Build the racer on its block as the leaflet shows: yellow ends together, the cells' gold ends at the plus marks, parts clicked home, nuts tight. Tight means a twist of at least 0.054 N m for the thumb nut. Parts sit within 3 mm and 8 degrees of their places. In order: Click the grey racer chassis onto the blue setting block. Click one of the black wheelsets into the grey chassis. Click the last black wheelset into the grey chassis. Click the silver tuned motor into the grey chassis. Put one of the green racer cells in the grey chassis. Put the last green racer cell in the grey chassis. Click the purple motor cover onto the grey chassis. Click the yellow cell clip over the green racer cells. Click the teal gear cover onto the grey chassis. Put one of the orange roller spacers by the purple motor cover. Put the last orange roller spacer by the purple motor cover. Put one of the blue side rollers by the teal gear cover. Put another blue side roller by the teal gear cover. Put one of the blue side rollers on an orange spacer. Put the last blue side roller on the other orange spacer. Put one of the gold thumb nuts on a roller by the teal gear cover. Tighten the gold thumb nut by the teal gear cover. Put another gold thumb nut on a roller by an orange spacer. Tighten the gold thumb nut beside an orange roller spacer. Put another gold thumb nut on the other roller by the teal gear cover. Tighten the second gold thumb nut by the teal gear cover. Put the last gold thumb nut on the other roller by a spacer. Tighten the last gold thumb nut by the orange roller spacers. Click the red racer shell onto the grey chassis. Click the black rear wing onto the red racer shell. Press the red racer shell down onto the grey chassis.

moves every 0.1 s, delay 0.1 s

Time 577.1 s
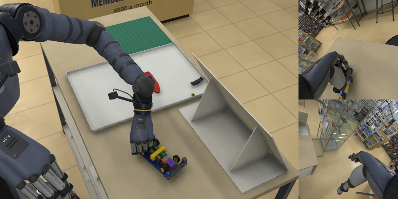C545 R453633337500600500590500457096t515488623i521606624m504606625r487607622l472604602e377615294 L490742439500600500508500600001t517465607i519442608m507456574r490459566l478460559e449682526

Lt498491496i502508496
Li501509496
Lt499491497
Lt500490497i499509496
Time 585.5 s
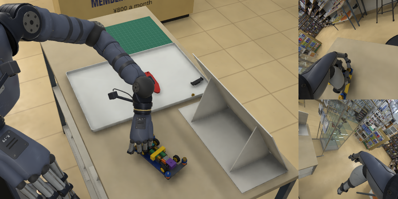C545 R453633337500600500590500457096t515488623i521606624m504606625r487607622l472604602e377615294 L490742439500600500508500600000t511463606i526445608m507456574r490459566l478460559e449682526

Lt498503500
Lt502503500i499496500
Lt508503500i494496500
Lt510503500i490496500
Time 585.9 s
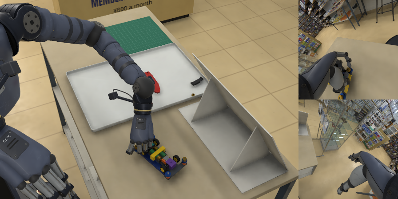C545 R453633337500600500590500457096t515488623i521606624m504606625r487607622l472604602e377615294 L490742439500600500508500600002t509465606i528441608m507456574r490459566l478460559e449682526

Lt508502500i492498500
Lt504498499i496503499
Lt502494498i500508497
Lt501491498i502511497
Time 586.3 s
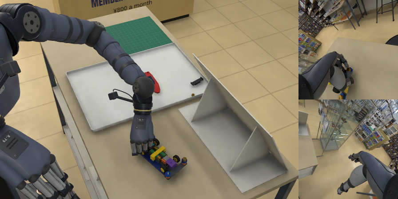C545 R453633337500600500590500457096t515488623i521606624m504606625r487607622l472604602e377615294 L490742439500600500508500600006t519468606i518438608m507456574r490459566l478460559e449682526

Lt499492498
Li501508497
Lt498492497i501508496
Li502508496
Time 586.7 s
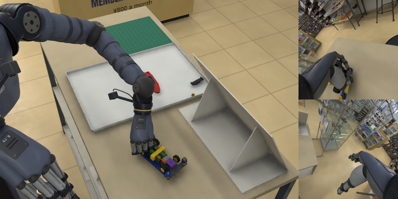C545 R453633337500600500590500457096t515488623i521606624m504606625r487607622l472604602e377615294 L490742439500600500508500600001t518465607i519442608m507456574r490459566l478460559e449682526

Lt498492496
Lt498491496i502508496
Li501509496
Lt499491497
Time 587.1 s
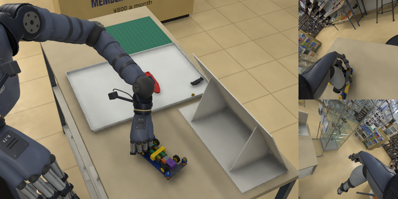C545 R453633337500600500590500457096t515488623i521606624m504606625r487607622l472604602e377615294 L490742439500600500508500600000t515464606i523443608m507456574r490459566l478460559e449682526

Lt500490497
Lt497499499i502501499
Lt496501499i504499499
Lt496502499i504498499
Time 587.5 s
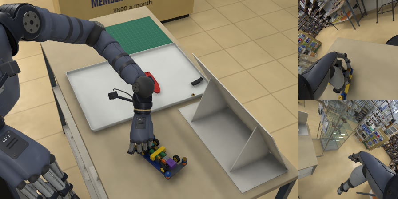C545 R453633337500600500590500457096t515488623i521606624m504606625r487607622l472604602e377615294 L490742439500600500508500600000t511463606i526444608m507456574r490459566l478460559e449682526

Lt500503500i501496500
Lt505503500i496495500
Lt509503500i491496500
Lt510502500i491498500
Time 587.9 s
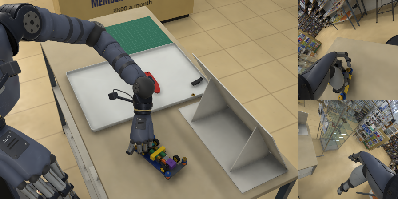C545 R453633337500600500590500457096t515488623i521606624m504606625r487607622l472604602e377615294 L490742439500600500508500600004t512467606i526439608m507456574r490459566l478460559e449682526

Lt506500500i494501500
Lt502496499i498506499
Lt501492498i501510497
Lt499491498i502510497
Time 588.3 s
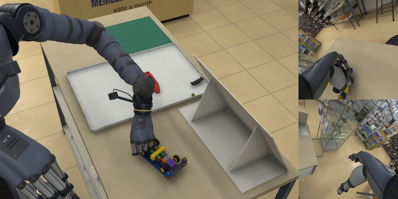C545 R453633337500600500590500457096t515488623i521606624m504606625r487607622l472604602e377615294 L490742439500600500508500600003t519466606i518441607m507456574r490459566l478460559e449682526

hold
Lt498493497
Lt498492496
Lt498492496i502508496
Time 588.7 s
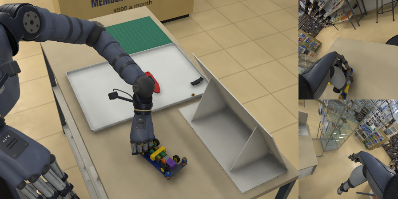C545 R453633337500600500590500457096t515488623i521606624m504606625r487607622l472604602e377615294 L490742439500600500508500600001t518465607i519442608m507456574r490459566l478460559e449682526

Lt497492497
Lt498491497i502509496
hold
Lt500490496
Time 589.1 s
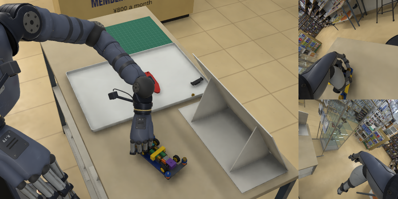C545 R453633337500600500590500457096t515488623i521606624m504606625r487607622l472604602e377615294 L490742439500600500508500600000t514464607i523443608m507456574r490459566l478460559e449682526

Lt497498499i502502499
Lt496501499i503500499
Lt496502500i504498500
Lt499503500i502497500
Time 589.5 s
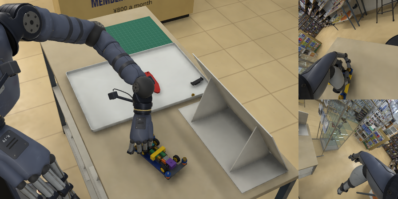C545 R453633337500600500590500457096t515488623i521606624m504606625r487607622l472604602e377615294 L490742439500600500508500600000t509464606i527444608m507456574r490459566l478460559e449682526

Lt503503500i498496500
Lt508503500i493496500
Lt510503500i490497500
Lt508501500i493499500
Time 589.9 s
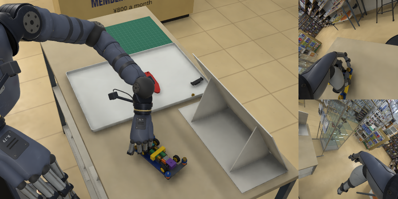C545 R453633337500600500590500457096t515488623i521606624m504606625r487607622l472604602e377615294 L490742439500600500508500600005t514467606i523439608m507456574r490459566l478460559e449682526

Lt504497499i497504498
Lt501493498i500508497
Lt500490497i501510497
Lt499492498
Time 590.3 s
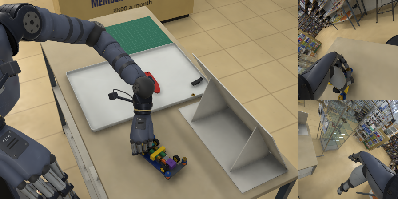C545 R453633337500600500590500457096t515488623i521606624m504606625r487607622l472604602e377615294 L490742439500600500508500600002t520466606i518441607m507456574r490459566l478460559e449682526

Lt499493497i502508497
Lt498493497
Lt498492496
Lt497492497i502508496
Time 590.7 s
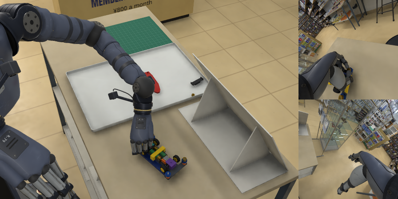C545 R453633337500600500590500457096t515488623i521606624m504606625r487607622l472604602e377615294 L490742439500600500508500600001t518465606i520442608m507456574r490459566l478460559e449682526

Lt498491497
Lt498491496i502509496
Lt499490496
Li500509496
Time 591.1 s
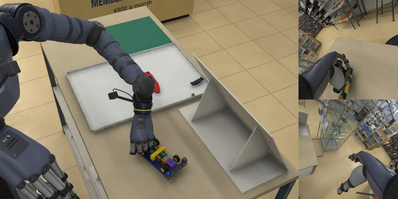C545 R453633337500600500590500457096t515488623i521606624m504606625r487607622l472604602e377615294 L490742439500600500508500600000t513464606i523443608m507456574r490459566l478460559e449682526

Lt498500500i503501500
Lt496503500i504498500
Lt497503500i503497500
Lt501503500i500496500
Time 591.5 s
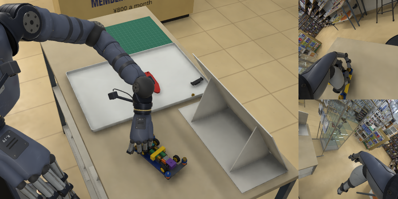C545 R453633337500600500590500457096t515488623i521606624m504606625r487607622l472604602e377615294 L490742439500600500508500600000t509464606i528443608m507456574r490459566l478460559e449682526

Lt507503500i495496500
Lt510503500i491496500
Lt509502500i491498500
Lt505499499i495502499
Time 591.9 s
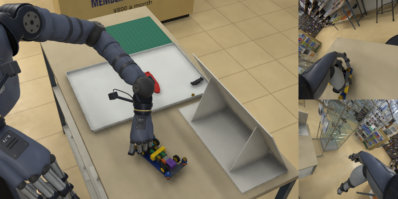C545 R453633337500600500590500457096t515488623i521606624m504606625r487607622l472604602e377615294 L490742439500600500508500600006t516468606i521438608m507456574r490459566l478460559e449682526

Lt502495499i499507498
Lt500491498i501510497
Lt499491498i502509497
Lt498492498
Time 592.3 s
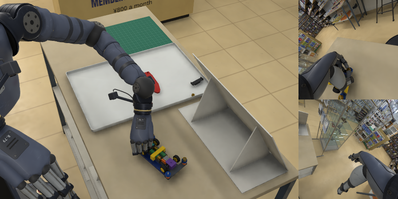C545 R453633337500600500590500457096t515488623i521606624m504606625r487607622l472604602e377615294 L490742439500600500508500600002t520465606i518442607m507456574r490459566l478460559e449682526

Lt498492497
Li502508496
Lt499492496
Lt498492496
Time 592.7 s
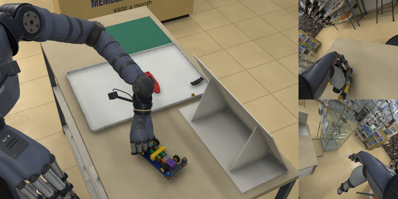C545 R453633337500600500590500457096t515488623i521606624m504606625r487607622l472604602e377615294 L490742439500600500508500600000t517464606i521442608m507456574r490459566l478460559e449682526

Lt498491497i501509496
hold
hold
Lt497499499i501502499
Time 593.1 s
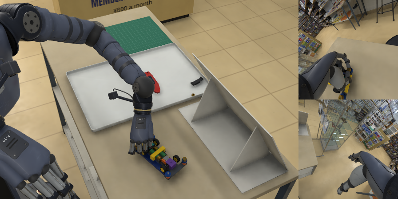C545 R453633337500600500590500457096t515488623i521606624m504606625r487607622l472604602e377615294 L490742439500600500508500600000t513464607i525443608m507456574r490459566l478460559e449682526

Lt496501499i503499499
Lt495502500i503498500
Lt499503500i502496500
Lt504503500i497496500
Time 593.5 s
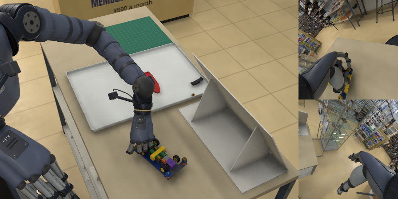C545 R453633337500600500590500457096t515488623i521606624m504606625r487607622l472604602e377615294 L490742439500600500508500600000t509464606i528443608m507456574r490459566l478460559e449682526

Lt509503500i492496500
Lt510502500i490497500
Lt507500500i493500500
Lt504497499i498505499
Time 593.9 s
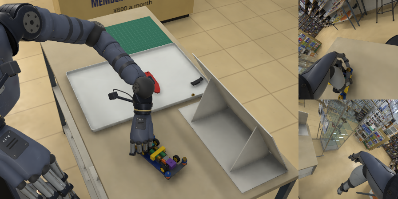C545 R453633337500600500590500457096t515488623i521606624m504606625r487607622l472604602e377615294 L490742439500600500508500600006t518468606i519438608m507456574r490459566l478460559e449682526

Lt501492497i501509497
Lt500491497i502510497
Lt498493498i501508497
hold
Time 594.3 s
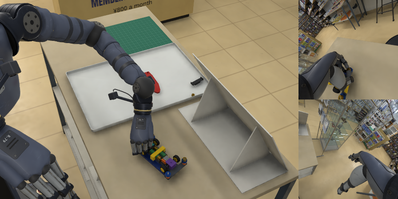C545 R453633337500600500590500457096t515488623i521606624m504606625r487607622l472604602e377615294 L490742439500600500508500600001t520465606i519442607m507456574r490459566l478460559e449682526

Lt498492497i502508496
Lt498492496
Lt497492496i503508496
Lt497491496i502509496
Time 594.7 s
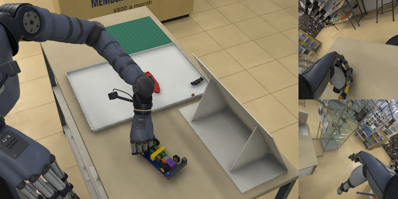C545 R453633337500600500590500457096t515488623i521606624m504606625r487607622l472604602e377615294 L490742439500600500508500600001t517464606i520442608m507456574r490459566l478460559e449682526

hold
Lt499490497i500509496
Li499509496
Lt497500500i503500500
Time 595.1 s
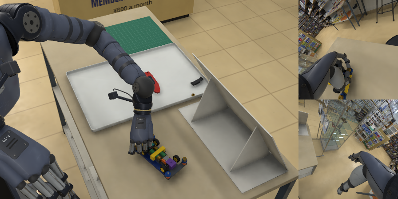C545 R453633337500600500590500457096t515488623i521606624m504606625r487607622l472604602e377615294 L490742439500600500508500600000t512463606i525444608m507456574r490459566l478460559e449682526

Lt496503500i503497500
Lt498503500
Lt502503500i499496500
Lt507503499i494496499
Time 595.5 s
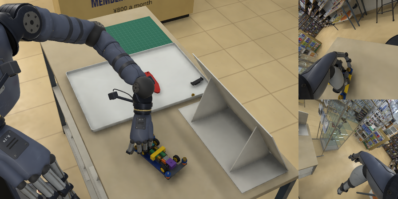C545 R453633337500600500590500457096t515488623i521606624m504606625r487607622l472604602e377615294 L490742439500600500508500600001t508465606i528441608m507456574r490459566l478460559e449682526

Lt510503499i491496499
Lt508502500i492499500
Lt505498500i496503500
Lt502494499i500508498
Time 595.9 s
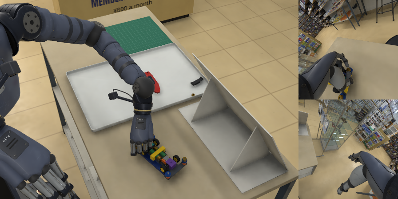C545 R453633337500600500590500457096t515488623i521606624m504606625r487607622l472604602e377615294 L490742439500600500508500600006t519468606i519438608m507456574r490459566l478460559e449682526

Lt500491497i501510496
Lt498492497i501509497
hold
Lt498492497i502508497
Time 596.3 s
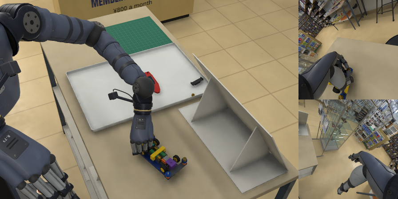C545 R453633337500600500590500457096t515488623i521606624m504606625r487607622l472604602e377615294 L490742439500600500508500600001t518465606i518442608m507456574r490459566l478460559e449682526

Lt498492497
Li503508496
Lt498491497
Li502509496
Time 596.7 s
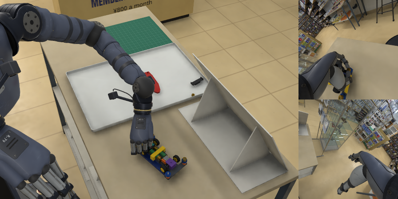C545 R453633337500600500590500457096t515488623i521606624m504606625r487607622l472604602e377615294 L490742439500600500508500600000t515464606i522443608m507456574r490459566l478460559e449682526

Lt499491497
Li500509496
Lt497499499i502501499
Lt496502499i503498499
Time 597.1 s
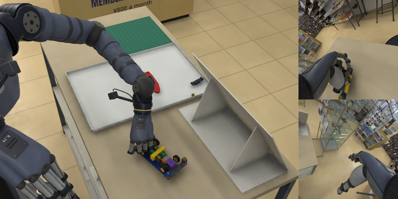C545 R453633337500600500590500457096t515488623i521606624m504606625r487607622l472604602e377615294 L490742439500600500508500600000t511463607i526445608m507456574r490459566l478460559e449682526

Lt496503500i503497500
Lt500503500i501496500
Lt505503500i496496500
Lt509503500i491496500
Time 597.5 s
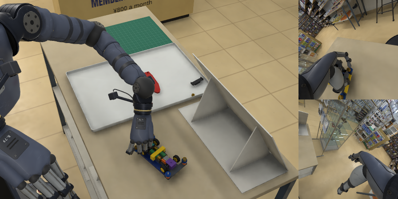C545 R453633337500600500590500457096t515488623i521606624m504606625r487607622l472604602e377615294 L490742439500600500508500600003t509466606i528441608m507456574r490459566l478460559e449682526

Lt510502500i491497500
Lt506499500i494501500
Lt503495499i499506499
Lt501491497i501510497
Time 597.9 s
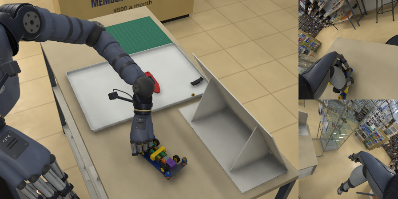C545 R453633337500600500590500457096t515488623i521606624m504606625r487607622l472604602e377615294 L490742439500600500508500600005t519467606i518438608m507456574r490459566l478460559e449682526

Lt499491497i502510496
Li501508497
Lt498493497
Lt498492497i502508496
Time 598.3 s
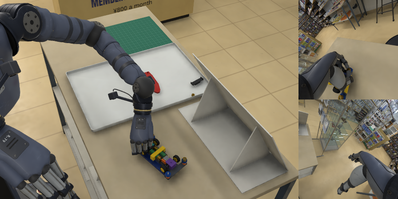C545 R453633337500600500590500457096t515488623i521606624m504606625r487607622l472604602e377615294 L490742439500600500508500600001t518465606i519442608m507456574r490459566l478460559e449682526

hold
Lt498491497
Lt498491497i501509496
Lt498491496i501509496
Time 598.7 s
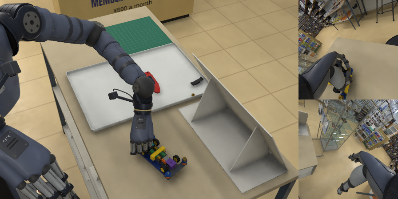C545 R453633337500600500590500457096t515488623i521606624m504606625r487607622l472604602e377615294 L490742439500600500508500600000t515464607i522442608m507456574r490459566l478460559e449682526

Lt499490496
Lt497498499i503502499
Lt497500499i503500499
Lt496502499i504498499
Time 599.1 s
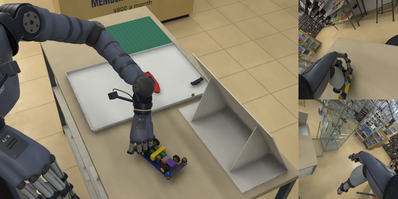C545 R453633337500600500590500457096t515488623i521606624m504606625r487607622l472604602e377615294 L490742439500600500508500600000t511463606i527444608m507456574r490459566l478460559e449682526

Lt498503500i502497500
Lt503503500i498495500
Lt508503500i493496500
Lt510503500i490497500
